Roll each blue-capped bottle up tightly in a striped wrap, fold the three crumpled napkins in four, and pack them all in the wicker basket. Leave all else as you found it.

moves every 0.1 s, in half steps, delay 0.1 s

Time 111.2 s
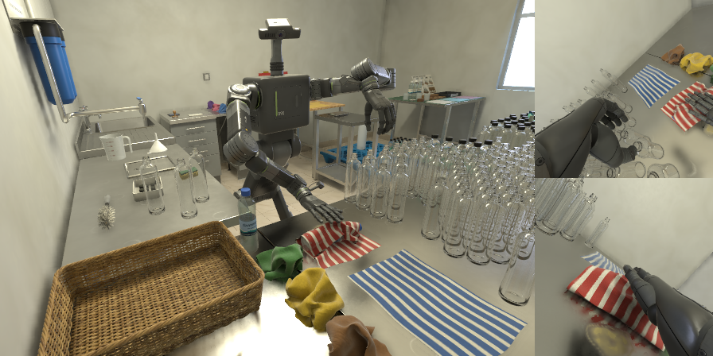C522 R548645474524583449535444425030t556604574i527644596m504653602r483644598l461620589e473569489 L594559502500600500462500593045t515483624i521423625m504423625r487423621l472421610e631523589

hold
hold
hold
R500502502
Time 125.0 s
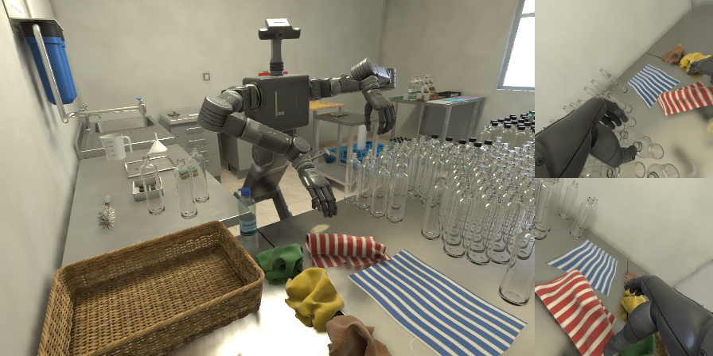C522 R540612453510597476536474410096t515488623i521605624m504606625r488606622l471607600e455536482 L594559501500600500462500593045t515483624i521423625m504423625r487423621l472421610e631523589

R521498494504508501500t500502501m500498500r500498500l501496503
R529498492506510501500t500503501i500497501m500499500r500499500l501499501
R536500489507514503500t500504501i500496500m500495500r500495500l500497501e550494496
R538502486509516502500t500505501i500497501m500499500r500494500l500495502
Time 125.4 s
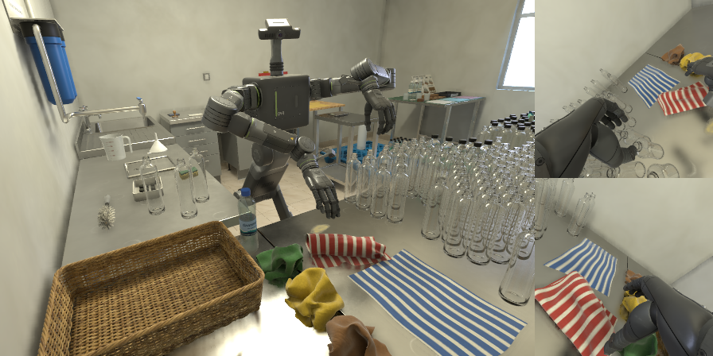C522 R544612451508597479532477408096t515491624i521602625m504603625r488604622l472602603e460536481 L594559501500600500462500593045t515483624i521423625m504423625r487423621l472421610e631523589

R542502483509518502500t499500500i500501500r500498500l500499501
R540504486509518502500t500503500i500496500m500495500r500497500l500499501
R540508486509516502500i500491499m500492500r500495500l500497501
R538512486511516502500t500504499i500491499m500494500
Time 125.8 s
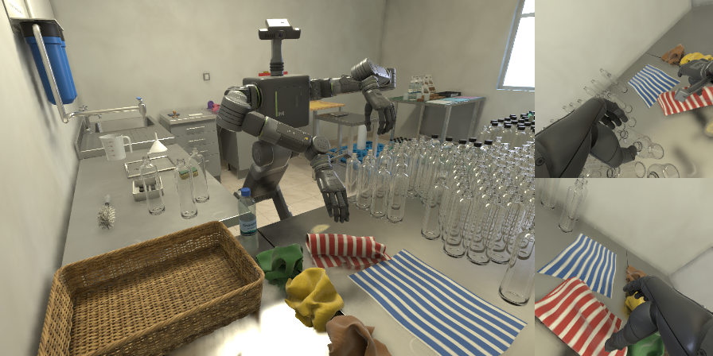C522 R552613448504599484521483404090t515495625i521599626m504601625r488599622l473597606e472537481 L594559501500600500462500593045t515483624i521423625m504423625r487423621l472421610e631524588

R536512485509518502500t500507499i500492499m500493500r500491500l500495502
R536516485509518502500t500510500m500494500r500495500l500495502
R532522485508518500500t500512500i500494500m500490500r500491500l500491501
R528526486508518500500t500511500i500494500m500488500l500494501e554522516
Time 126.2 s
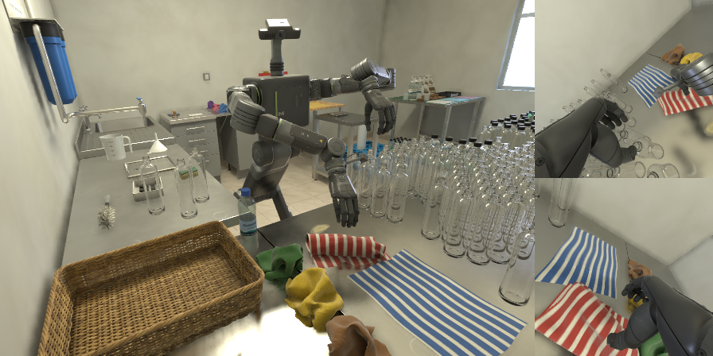C522 R559617445501600491509491401071t515503624i521587625m504591625r488590622l473591609e483540483 L594559502500600500462500593045t515483624i521423625m504423625r487423621l472421610e631523589

R522530487506518501500t500508500i500494500m500490500r500490500l500496500e555522518
R516532489504516499500t500503500i500495500m500495500r500495500l500496500
R509538492504514499500t500503500i500495500m500496500r500495500
R505540495504510499500t500503500i500495500m500496500r500495500l500497500
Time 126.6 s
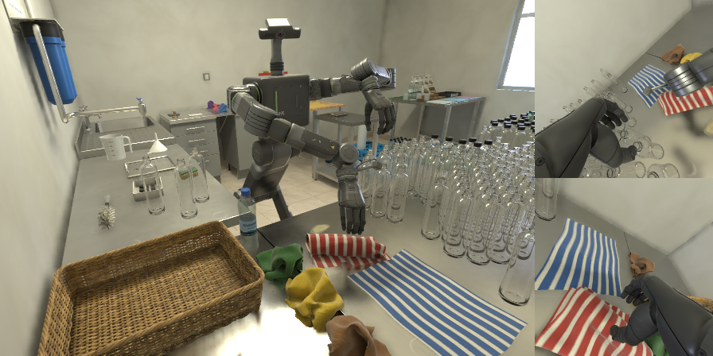C522 R564623442500600496497496400050t515514624i521580625m504579625r488580622l473582610e493545486 L594559502500600500462500593045t515483624i521423625m504423625r487423621l472421610e631523589

R504538497502508500500t500504500i500496500l500497500
R504536497500506500500i500499500m500499500l500496500
R502528500500504500500t499500500m500499500l500501500
R500520500500502500500t500502500i500499500l500499500
